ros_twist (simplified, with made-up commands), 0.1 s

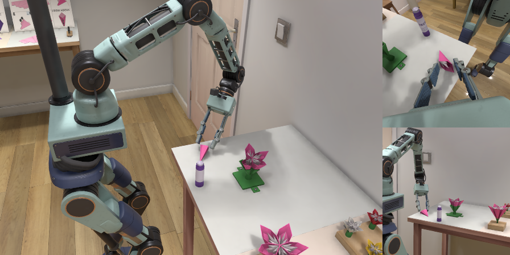R 394 -47 36, -55 -47 -69, -71 70 9, 46. Base. Camera 38 -887 725, 27 78 -57, 95 -32 1

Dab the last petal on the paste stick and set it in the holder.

twist: {linear: {x: -0.010, y: -0.005, z: -0.025}, angular: {x: 0.00, y: 0.00, z: 0.00}}
gripper: {position: 0.046}
cmd_vel: {linear: {x: 0.000, y: 0.000}, angular: {z: 0.00}}
